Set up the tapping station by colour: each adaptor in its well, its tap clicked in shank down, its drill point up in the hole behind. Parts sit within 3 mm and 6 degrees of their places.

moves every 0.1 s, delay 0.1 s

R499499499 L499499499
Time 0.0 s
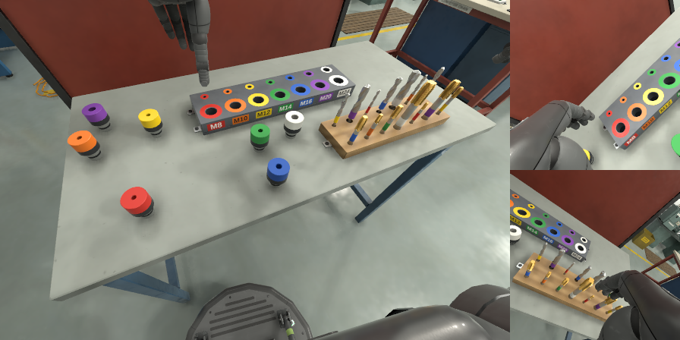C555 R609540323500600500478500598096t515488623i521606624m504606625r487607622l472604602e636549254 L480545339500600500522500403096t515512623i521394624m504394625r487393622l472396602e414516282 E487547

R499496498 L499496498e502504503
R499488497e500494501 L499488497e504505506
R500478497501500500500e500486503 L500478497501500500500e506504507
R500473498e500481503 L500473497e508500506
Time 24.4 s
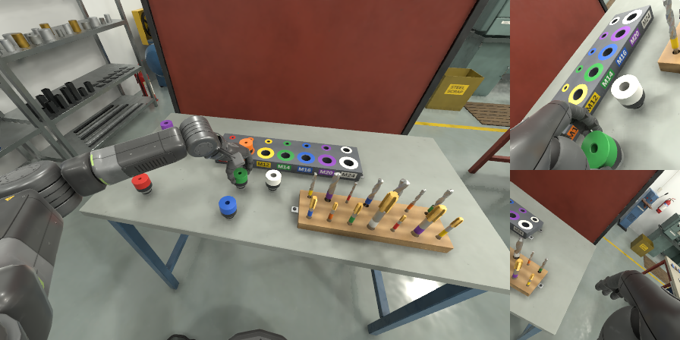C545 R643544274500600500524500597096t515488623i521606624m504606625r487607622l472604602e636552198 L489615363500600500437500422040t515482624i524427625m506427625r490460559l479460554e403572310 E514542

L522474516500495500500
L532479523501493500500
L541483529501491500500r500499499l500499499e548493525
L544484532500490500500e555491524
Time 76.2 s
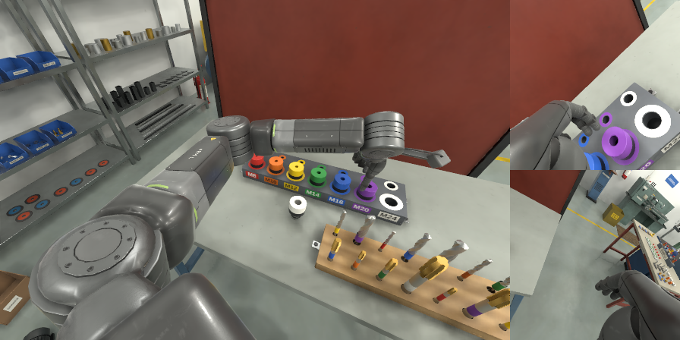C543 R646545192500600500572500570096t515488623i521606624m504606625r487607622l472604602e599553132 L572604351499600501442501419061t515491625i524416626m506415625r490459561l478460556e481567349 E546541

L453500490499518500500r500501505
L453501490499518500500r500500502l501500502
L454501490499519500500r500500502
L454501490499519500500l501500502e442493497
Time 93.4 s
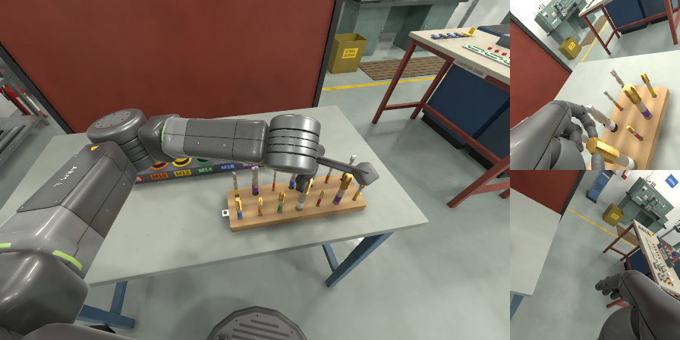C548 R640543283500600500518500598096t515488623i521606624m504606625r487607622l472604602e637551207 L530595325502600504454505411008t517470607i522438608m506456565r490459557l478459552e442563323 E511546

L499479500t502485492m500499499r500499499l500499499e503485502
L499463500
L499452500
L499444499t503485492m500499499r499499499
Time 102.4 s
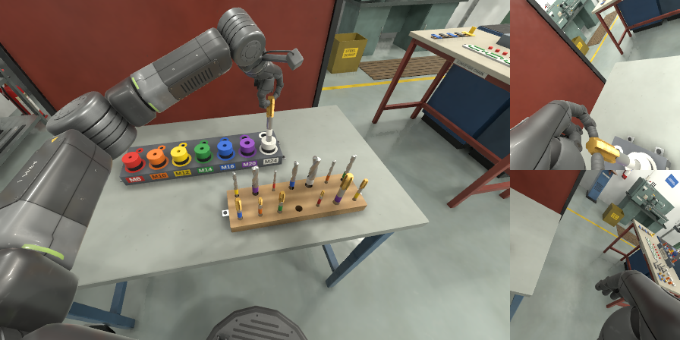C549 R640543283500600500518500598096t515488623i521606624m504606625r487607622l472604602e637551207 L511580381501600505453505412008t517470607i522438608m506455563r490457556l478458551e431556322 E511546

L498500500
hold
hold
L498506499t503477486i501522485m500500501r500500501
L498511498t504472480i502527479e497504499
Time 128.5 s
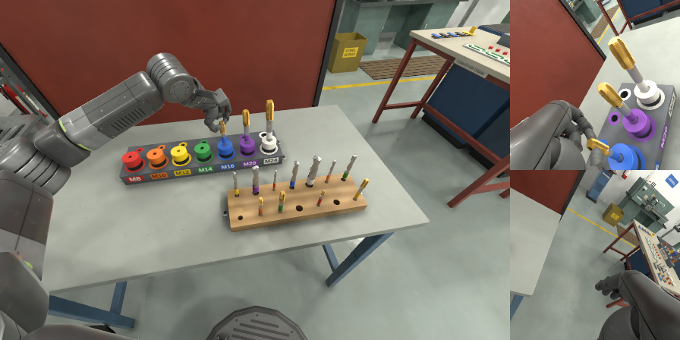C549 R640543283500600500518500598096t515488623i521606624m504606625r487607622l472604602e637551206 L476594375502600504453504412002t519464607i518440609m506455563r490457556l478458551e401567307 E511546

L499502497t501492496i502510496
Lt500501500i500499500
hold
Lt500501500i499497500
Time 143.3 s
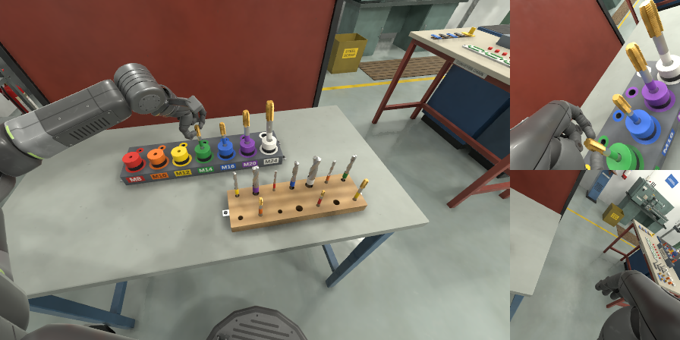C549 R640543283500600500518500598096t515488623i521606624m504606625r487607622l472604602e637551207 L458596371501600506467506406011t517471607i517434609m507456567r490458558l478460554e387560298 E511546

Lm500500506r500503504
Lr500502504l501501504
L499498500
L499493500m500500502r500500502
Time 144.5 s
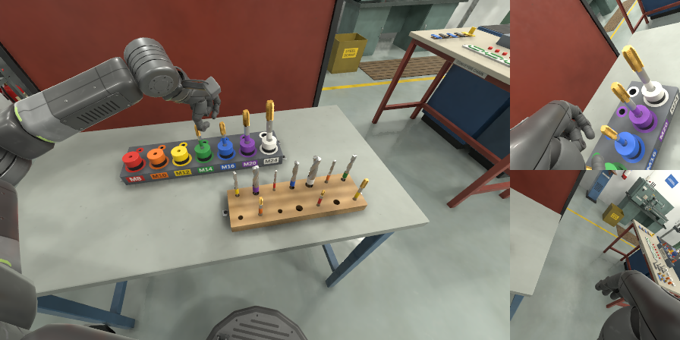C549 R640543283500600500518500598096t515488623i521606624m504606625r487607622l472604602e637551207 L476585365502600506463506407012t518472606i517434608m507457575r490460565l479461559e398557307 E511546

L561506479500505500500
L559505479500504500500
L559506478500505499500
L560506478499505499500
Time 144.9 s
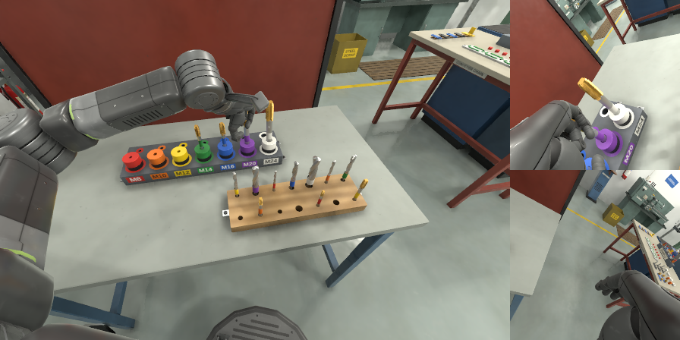C549 R640543283500600500518500598096t515488623i521606624m504606625r487607622l472604602e637551207 L499588357502600505457506410012t518472606i517434608m507457575r490460565l479461559e414558317 E511546

L559506479499505499500e549500517
L560505479500505500500
L559505479500505500500
L560506479500505500500
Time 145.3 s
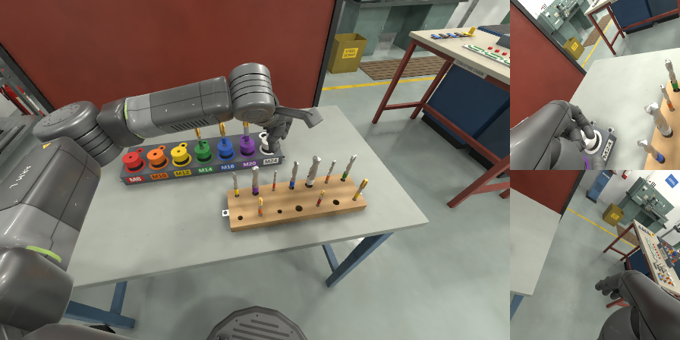C549 R640543283500600500518500598096t515488623i521606624m504606625r487607622l472604602e637551207 L522590349502600505451505413012t518472606i517434608m507457575r490460565l479461559e433558322 E511546

L560506479500504499500
L559506479500505499500e556500501
L559505478500505499500e557499497
L558505479500505500500e555497494
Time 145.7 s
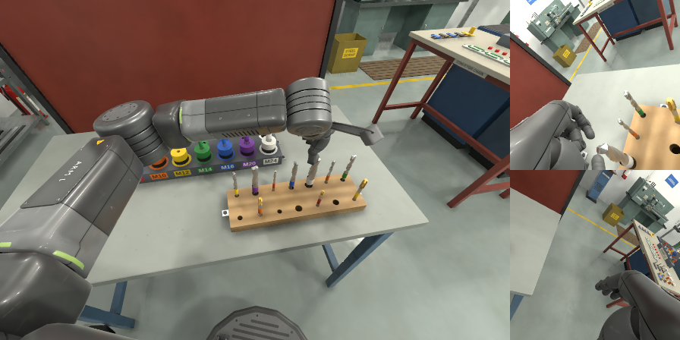C549 R640543283500600500518500598096t515488623i521606624m504606625r487607622l472604602e636551207 L545593341503600504446505416012t518472606i517434608m507457575r490460565l479461559e454558323 E511546

L557505479500504500500e556493490
L548508482500504499500e546484490
L537509486e534480491
L520513492e520489494
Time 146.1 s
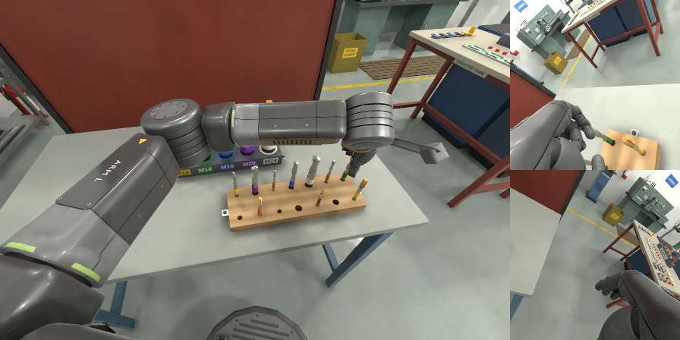C548 R640543283500600500518500598096t515488623i521606624m504606625r487607622l472604602e636551207 L566596334503600503441504419012t518472606i517434608m507457575r490460565l479461559e471554320 E511546

L508513497500501499500
L501509499
hold
hold
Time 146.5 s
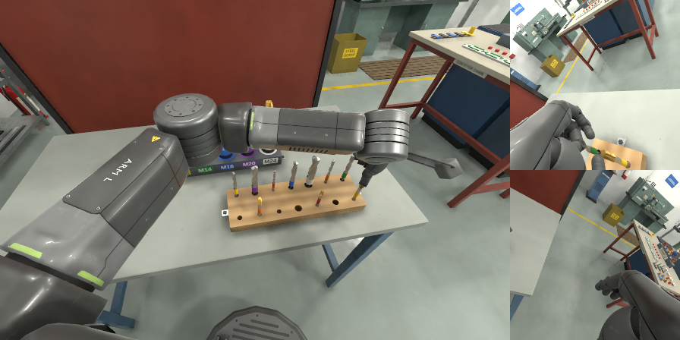C549 R640543283500600500518500598096t515488623i521606624m504606625r487607622l472604602e636551207 L570600332503600503440505420012t518472606i517434608m507457575r490460565l479461559e473554319 E511546

hold
L498502499
L497507499501499500500
L497514499
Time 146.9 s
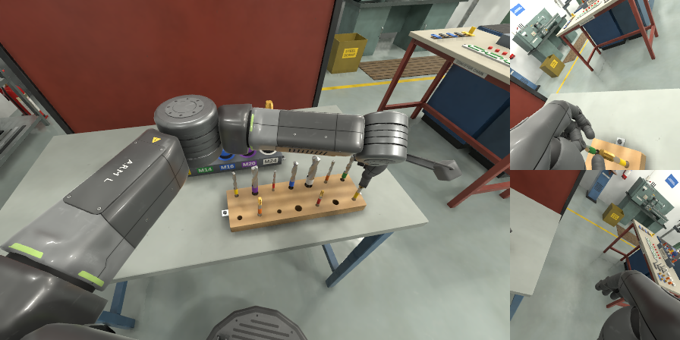C549 R640543283500600500518500598096t515488623i521606624m504606625r487607622l472604602e636551207 L570602332503600504440505420012t518472606i517434608m507457575r490460565l479461559e473555319 E511546

L498518499t500498500i501503499
L499517499t500495500i501506499
L499512500
L499505500i500505500
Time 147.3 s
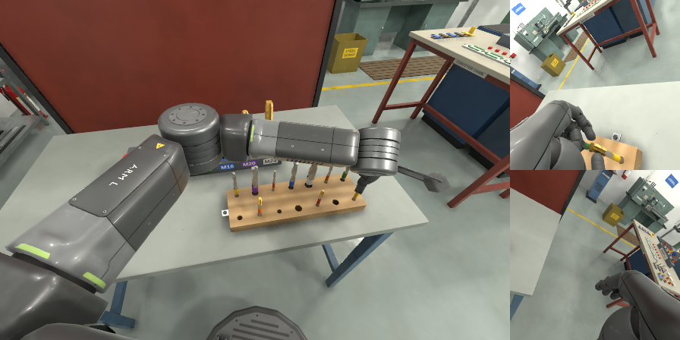C549 R640543283500600500518500598096t515488623i521606624m504606625r487607622l472604602e636551207 L569608332503600504441505419006t518469606i518439607m507457575r490460565l479461559e473558319 E511546

L499501500i500504500
Lt500499500i500504500
Lt500498500i501505500
hold
Lt501496498i501503498m500500499
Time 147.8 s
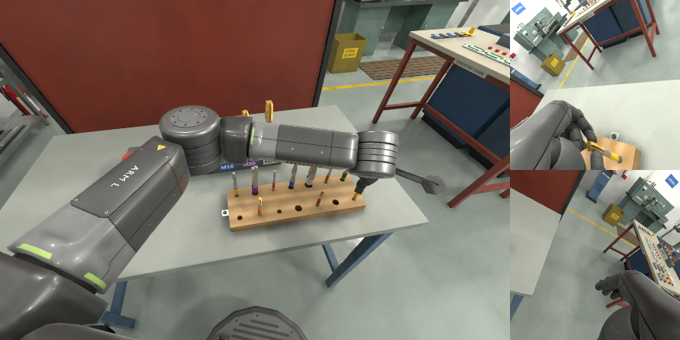C549 R640543283500600500518500598096t515488623i521606624m504606625r487607622l472604602e636551207 L570608332503600504441506419002t517467606i519443608m507457575r490460565l479461559e473559319 E511546

Lt501491495i501507495m500500497r500499498l500500498
Lt501487493i502511492r500500497l501500497
Lm500500497r500500497
L498495500t501486493i502513492m500500497r500500497l501499497
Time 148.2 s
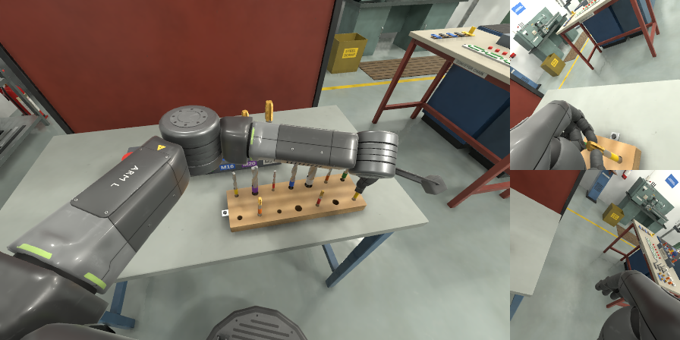C549 R640543283500600500518500598096t515488623i521606624m504606625r487607622l472604602e636551207 L569608332503600504441505419000t518465606i519444607m507457572r490460563l479461557e473559319 E511546

L498490500i502513492m500500497r500500497
L499478500m500500497r500500497l500500498
L499464499t503487493m500500497r500499497l500500498e504478500
L499452499
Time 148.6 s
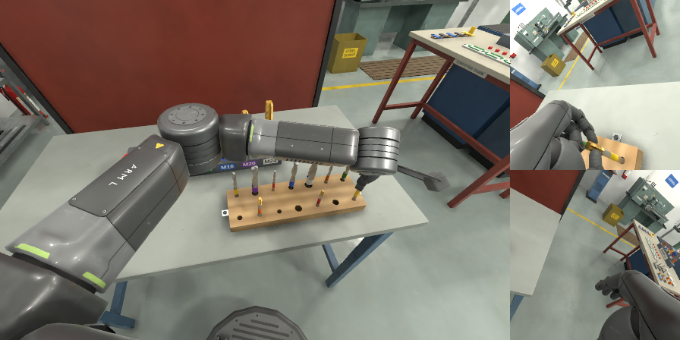C549 R640543283500600500518500598096t515488623i521606624m504606625r487607622l472604602e636551207 L569604332504600504441506419000t516465606i518444608m507457568r490460560l479460554e473555319 E511546

L499445499m500500497r500499498l500499498
L498443500e504457496
L496442500500500501500e500447494
L488446503500499501500m500499498r500499499l500499499e492449494
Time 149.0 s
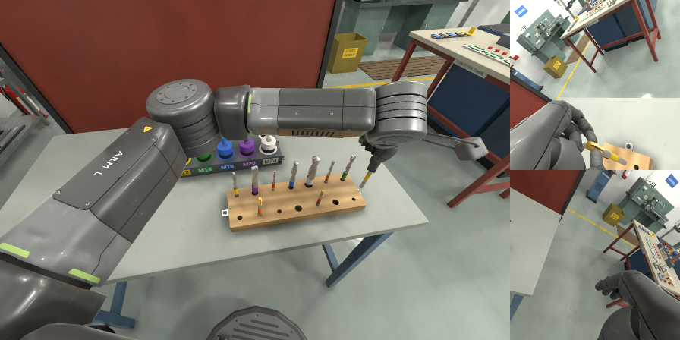C548 R640543283500600500518500598096t515488623i521606624m504606625r487607622l472604602e636551207 L569584332503600504441506420000t518465606i519444608m507457565r490459557l479459552e473540318 E511546

L476455506500498500500e483464498
L461468511500496500500
L447484515500495500500m500499499r499499499
L440497517499494500500
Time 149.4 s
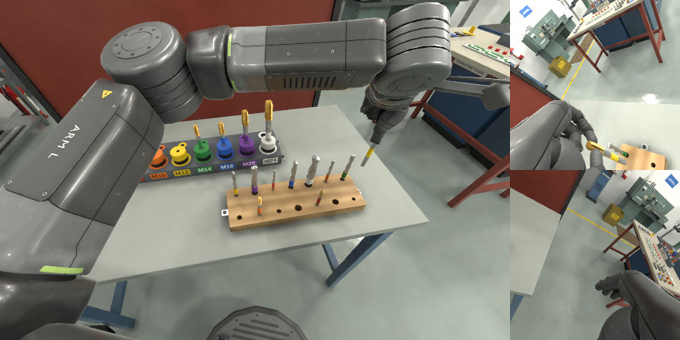C549 R640543283500600500518500598096t515488623i521606624m504606625r487607622l472604602e636551207 L559568335503600505444506417001t518465606i519444608m507456563r490458557l478459551e461529319 E511546

L438503518499494500500
L439504517500494500500
L438505517500494500500
L437505517500494500500t502488494i503512493r500499499
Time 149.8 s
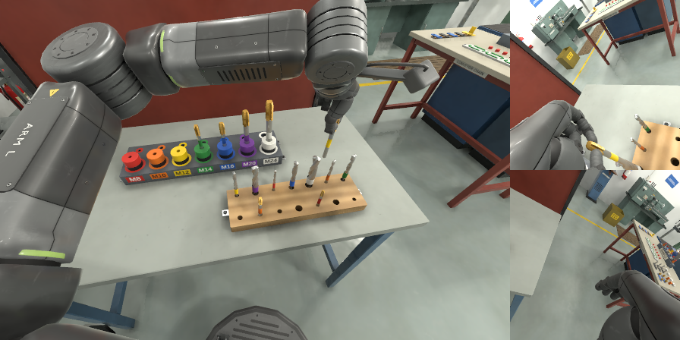C549 R640543283500600500518500598096t515488623i521606624m504606625r487607622l472604602e637551207 L537569341503600505450506413001t518465606i519444608m507455563r490458556l478459551e441533321 E511546

L437505518500494501500t501493497i501508496
L438505517500494501500i502507496
L437505517500494501500t500494497i501506496e448508486
L438505517500494500500e448508482
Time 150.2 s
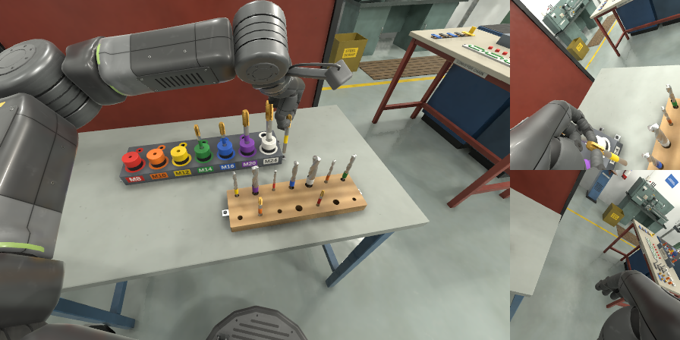C549 R640543283500600500518500598096t515488623i521606624m504606625r487607622l472604602e637551207 L513571348502600505458506410001t518465606i519444608m507455563r490457556l478458551e420537318 E511546

L438505517500494500500e452508480
L437505517499493500500e452510477
L437505517499493500500e456509475
L438505518500494500500e459508473
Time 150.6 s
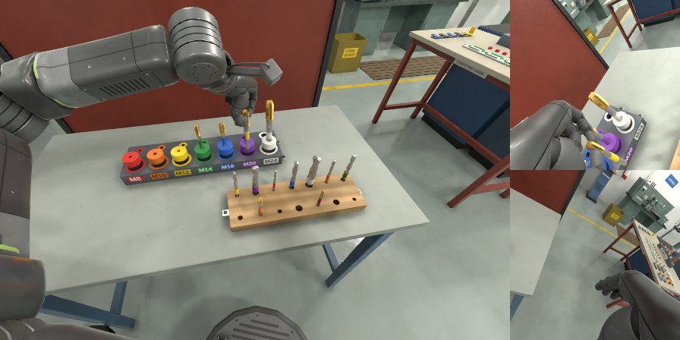C549 R640543283500600500518500598096t515488623i521606624m504606625r487607622l472604602e637551207 L490573355502600505465505406001t518465606i519444608m507455563r490457556l478458551e401540309 E511546

L438506518500494501500
L438505518500494501500
L437505517500494500500
L438505517500494500500
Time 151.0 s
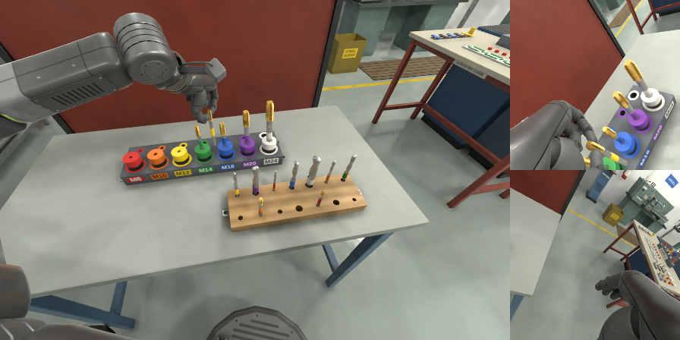C549 R640543283500600500518500598096t515488623i521606624m504606625r487607622l472604602e637551207 L466576362501600505473505404001t518465606i519444608m507455563r490457556l478459551e388544299 E511546

L440506517500494500500
L447511515500494500500
L460519511500496500500i502507496
L476524507t501493497i502508496
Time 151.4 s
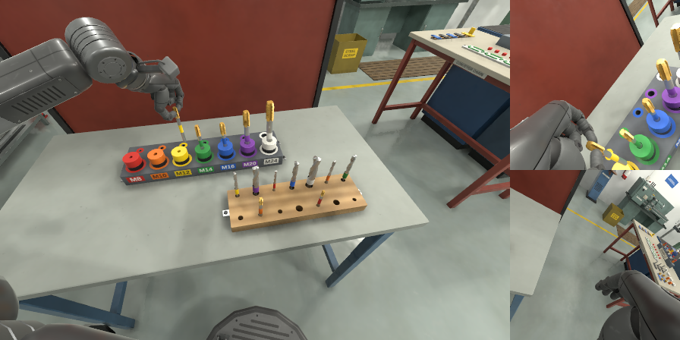C548 R640543283500600500518500598096t515488623i521606624m504606625r487607622l472604602e637551207 L445579368501600505480505402001t518465606i519444608m507455563r490457556l478458551e380548290 E511546

L488522504500499501500
L497515501
Li501508495
hold
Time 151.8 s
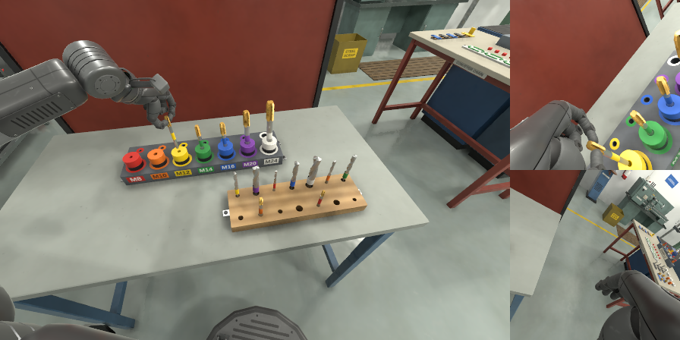C549 R640543283500600500518500598096t515488623i521606624m504606625r487607622l472604602e637551207 L441587369500600505482505402001t518465606i520444608m507455563r490457556l478458551e379550288 E511546

Lt501492496i500509494
hold
Lt501491496
hold
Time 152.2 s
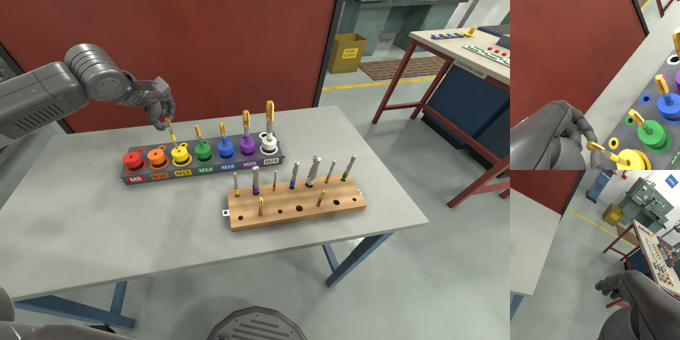C548 R640543283500600500518500598096t515488623i521606624m504606625r487607622l472604602e637551207 L441587369500600505482505402001t518465606i518444608m507455563r490457556l478458551e379550288 E511546

Lt501493497i502507496
L500500501t500494497i501506496
hold
hold
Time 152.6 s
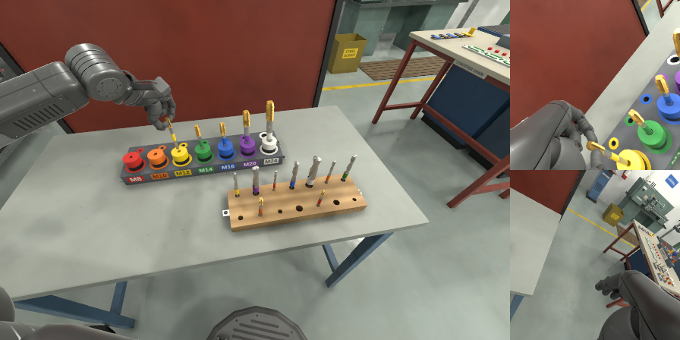C548 R640543283500600500518500598096t515488623i521606624m504606625r487607622l472604602e637551207 L441587369500600505482505402001t518465606i519444608m507455563r490457556l478458551e379550288 E511546

hold
L500502500
L500505500
L500507500500500499500e500498500
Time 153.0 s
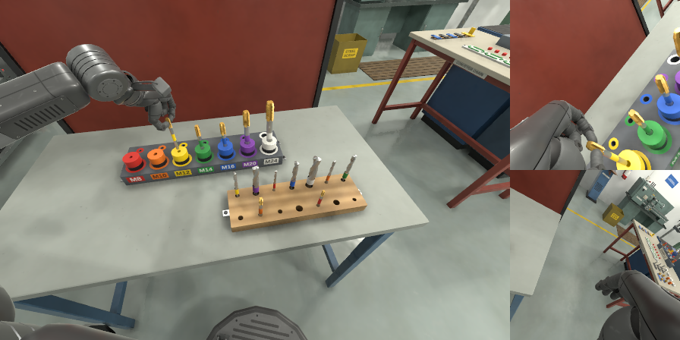C548 R640543283500600500518500598096t515488623i521606624m504606625r487607622l472604602e637551207 L441588369500600505482505402001t518465606i519444608m507455563r490457556l478459551e379550288 E511546

L500507501
L499508500
L499509500501500499500
L499511499
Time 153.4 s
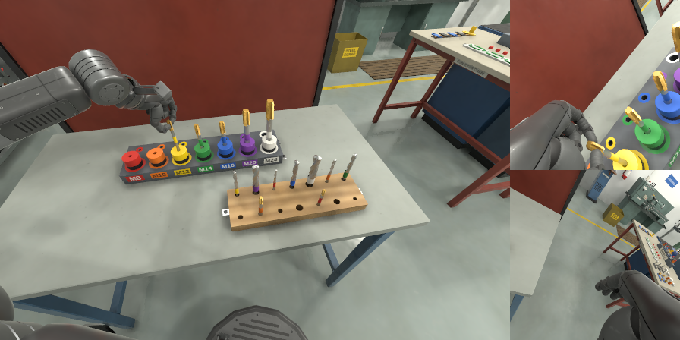C549 R640542283500600500518500598096t515488623i521606624m504606625r487607622l472604602e637551207 L441591369501600505482505402001t518465606i519444608m507455563r490457556l478458551e379550287 E511546

L499510499501500499500
L499507499i501507496
Lt501492497i502509495
L499504501t501491497i502510495
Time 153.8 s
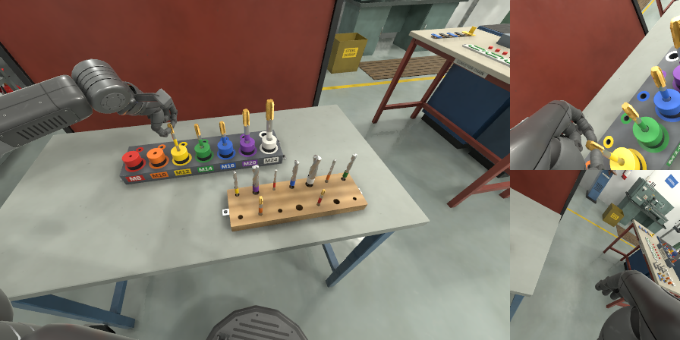C549 R640542283500600500518500598096t515488623i521606624m504606625r487607622l472604602e637551207 L441593369502600507482507402001t518465606i519444607m507455563r490457556l478458551e378550287 E511546

Lt501490496i502511494
Lt501488495i502512493
L500503500t502480489i504519487m500500501r500500501
L500506499t503473481i506525479
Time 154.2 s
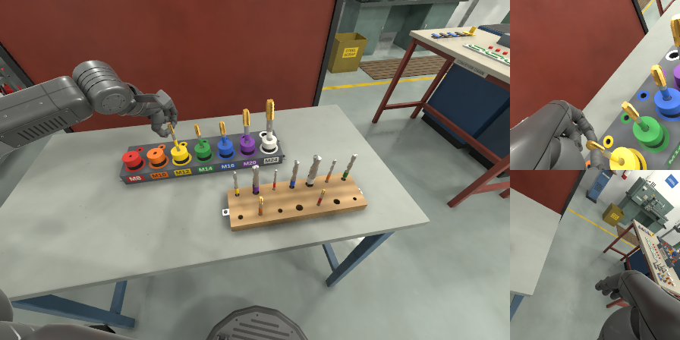C549 R640542283500600500518500598096t515488623i521606624m504606625r487607622l472604602e637551207 L441593369502600506482507402001t518465606i520444608m507455563r490457556l478458551e378550287 E511546

L500510499t503475483i504524480
L499515499t504472480i506526477m500500499
L498519499r500500499
L497521498
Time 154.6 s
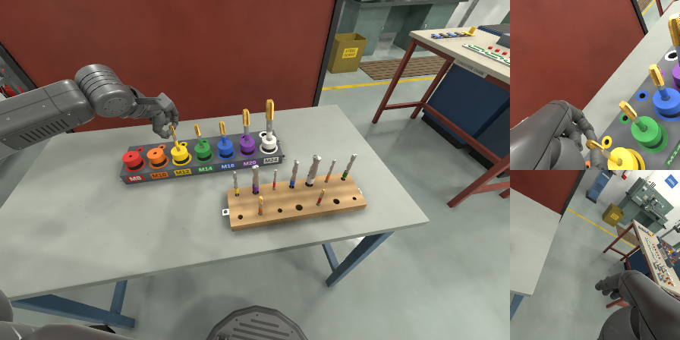C548 R640542283500600501518499598096t515488623i521606624m504606625r487607622l472604602e637551208 L441596369502600507482507402000t518464606i519443608m507455563r490457556l478459551e378551287 E511546

L498516500
L498516499i507527479
L498512500
L498507500
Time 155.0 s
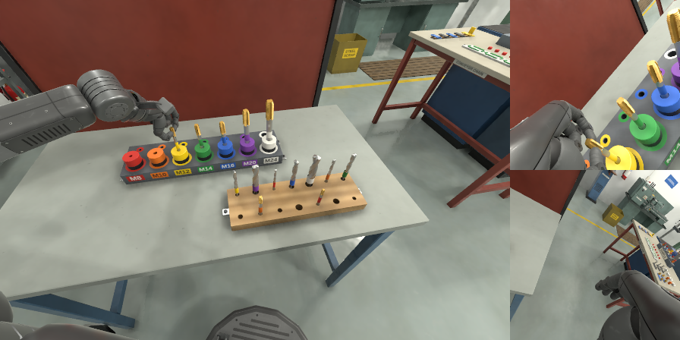C548 R640542283500600501518499598096t515488623i521606624m504606625r487607622l472604602e637551208 L441596369503600508482508402000t518463605i518442607m507455562r490457556l478459551e378552287 E511546

L498502500
L499496500
L499494500
hold
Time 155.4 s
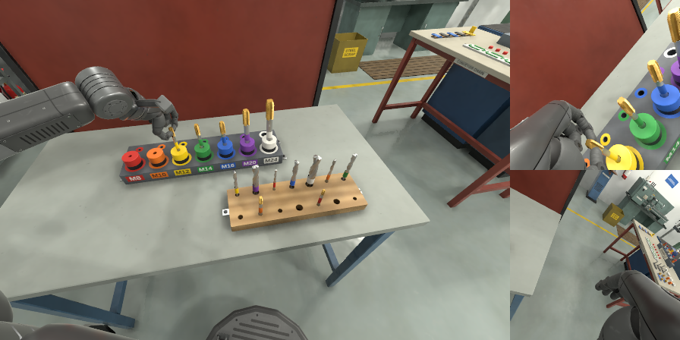C549 R640542283500600500518500598096t515488623i521606624m504606625r487607622l472604602e637551207 L441595368502600506482506402000t518463606i518442608m507455562r490457556l478459551e378551286 E511546

Lt504474478
hold
hold
L500498500
L500500500t502479484i505523484
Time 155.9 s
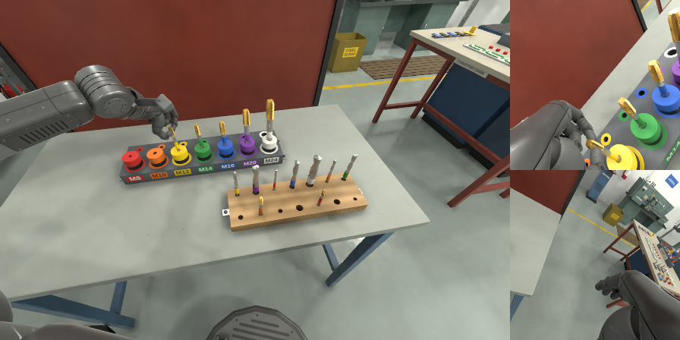C549 R640542283500600500518500598096t515488623i521606624m504606625r487607622l472604602e637551207 L441595368502600506482506402000t518463607i518442608m507455562r490457556l478459551e378551286 E511546

L500501499t501492496i502509496
Lt500501500i500499500
Lt500501500
L499501500t500502500i499497500
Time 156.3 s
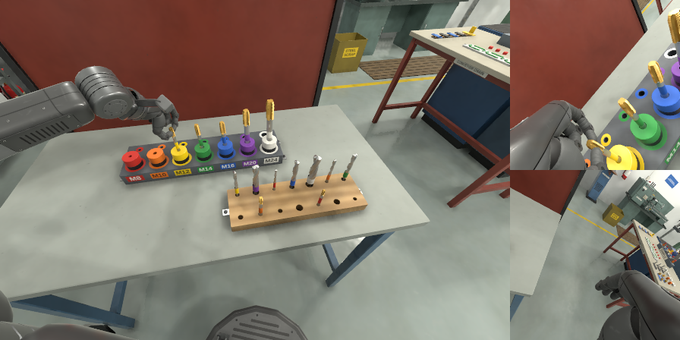C549 R640542283500600500518500598096t515488623i521606624m504606625r487607622l472604602e637551207 L441595368502600507482507402001t518464607i518441609m507455562r490457556l478459551e378551286 E511546

Lt500502500i499498500
Lt500507501i499495499m500501502r500501501l500501501
Lt499507501i499495499m500501506r500501502l500501504
Lt500505499r500502506l500501503
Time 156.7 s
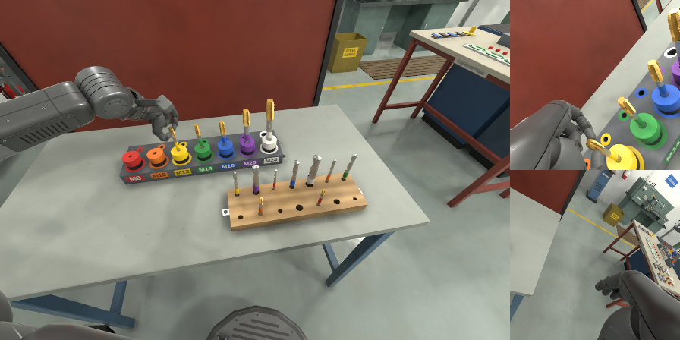C549 R640542283500600500518500598096t515488623i521606624m504606625r487607622l472604602e637551207 L441595368502600506482507402009t518470607i518436608m507456565r490458557l478459552e378551286 E511546

Li500499500m500500506r500501504l501501506
Lt500500499m499500506r500503504l501501504
Lr500502503l501501504
L500499500m500500503r500501503
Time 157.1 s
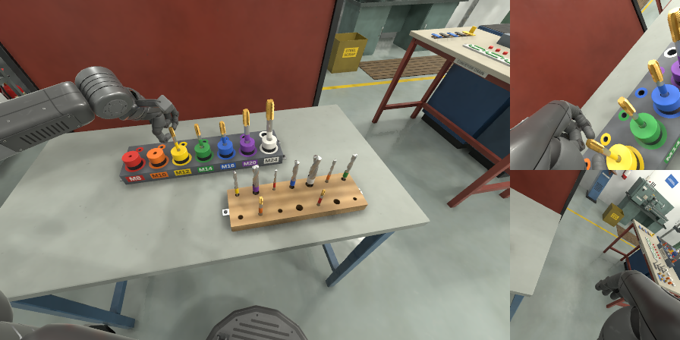C549 R640542283500600500518500598096t515488623i521606624m504606625r487607622l472604602e637551207 L441595368502600506482506402011t518472606i518435608m506456573r490461563l479461558e378551286 E511546

L500494500
L501487499m500500501
L506480495r500499501
L514478489r500499501
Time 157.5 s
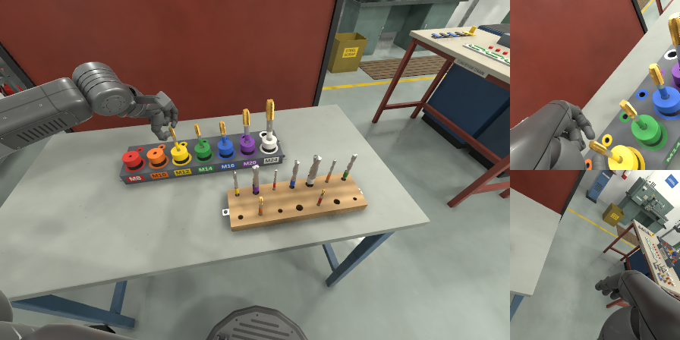C549 R640542283500600500518500598096t515488623i521606624m504606625r487607622l472604602e637551207 L441592367502600506482507402011t518471606i518435608m506456574r490461565l479461559e378551286 E511546

L527484480r500499501
L538494472e508494511
L546502466r500500501
L548504464501500500500
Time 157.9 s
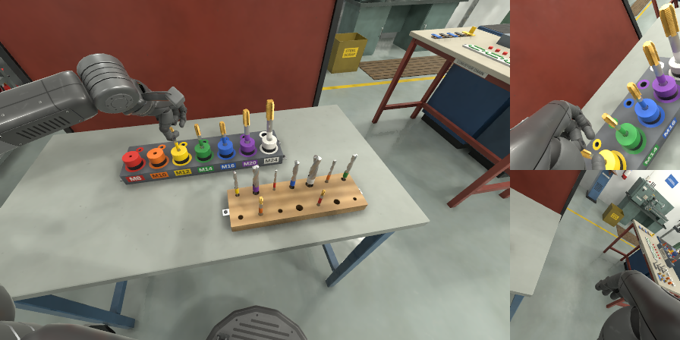C549 R640543283500600500518500598096t515488623i521606624m504606625r487607622l472604602e637551207 L454588358502600507482507402011t518471606i518435608m506456574r490460566l479461559e381549290 E511546

L550506462
L550505462
L550505462e533497533
L550505462e539495535
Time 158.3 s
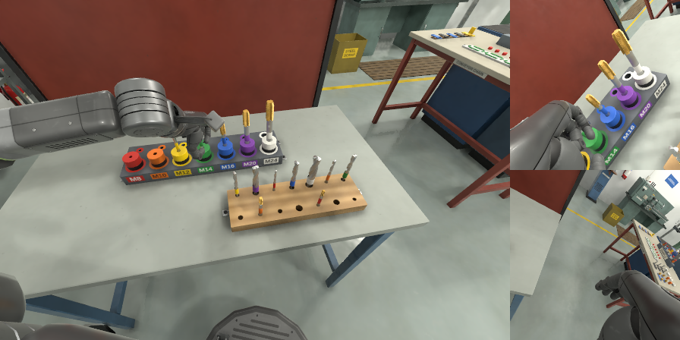C549 R640543283500600500518500598096t515488623i521606624m504606625r487607622l472604602e637551207 L474591343502600507482508402011t518471606i518435608m506456574r490460566l479461559e390549301 E511546

L549504463e546496536
L550504462500500500500e552499537
L549506462e558499535
L546507465e560500530
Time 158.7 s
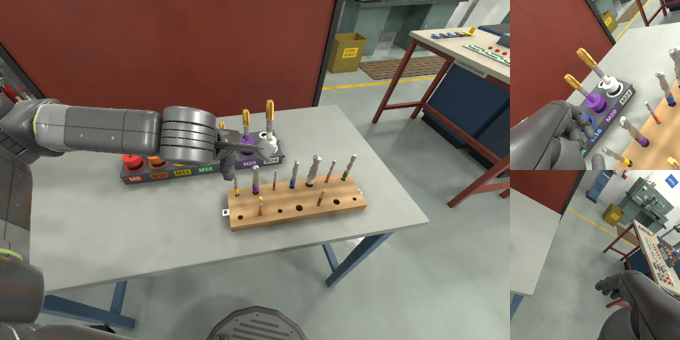C549 R640543283500600500518500598096t515488623i521606624m504606625r487607622l472604602e637551207 L492592329502600508482508402011t518471606i518435608m506456574r490460566l479461559e408548314 E511546

L536515472e550506522
L524522481e537513513
L511524490e520514506
L504519496
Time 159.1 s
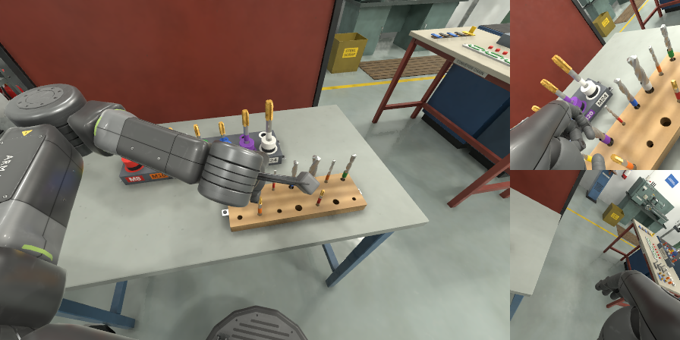C549 R640543283500600500518500598096t515488623i521606624m504606625r487607622l472604602e636551207 L503600320502600508482508402011t518471606i518435608m506456574r490460566l479461559e423552321 E511546

hold
L499504500
hold
hold
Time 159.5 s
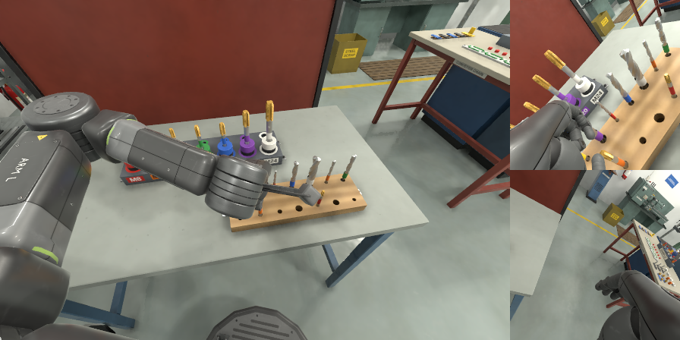C548 R640543283500600500518500598096t515488623i521606624m504606625r487607622l472604602e637551207 L504603320502600507482508402011t518471606i518435608m506456574r490460566l479461559e424554321 E511546

hold
L498502500
L498507500
L498514499
L498518499t499497500i500503500
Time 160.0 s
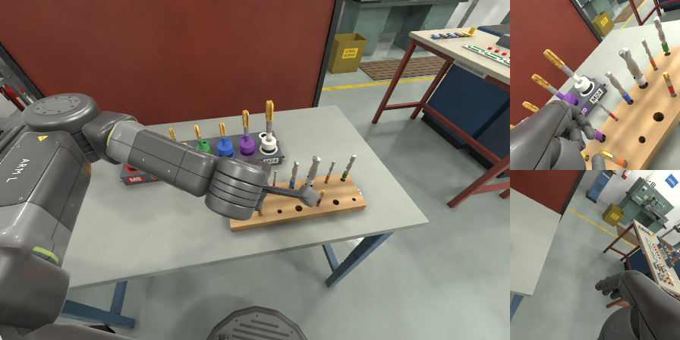C548 R640543283500600500518500598096t515488623i521606624m504606625r487607622l472604602e637551207 L503604320502600507482508402011t518471606i518435608m506456574r490460566l479461559e424555321 E511546

L498517499t500495500i501505500
L498512500i501505500
L499507500t500497500i500505500
Li500505500
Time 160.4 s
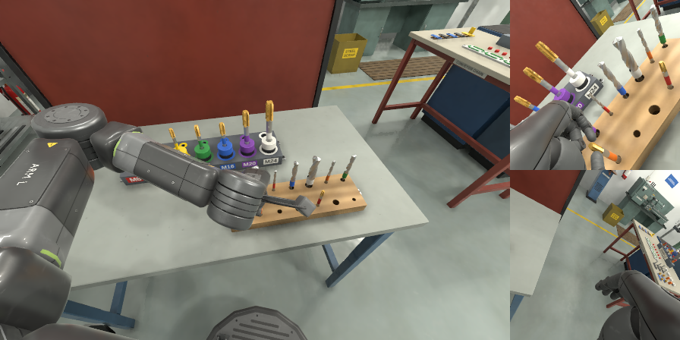C548 R640543283500600500518500598096t515488623i521606624m504606625r487607622l472604602e637551207 L503610320502600507482507402004t518467606i518440608m506456574r490460566l479461559e424559320 E511546

Lt500499500i501505500
Lt500498500i501505500
Lt500497500
Lt500497498i500504497m500500499r500500499
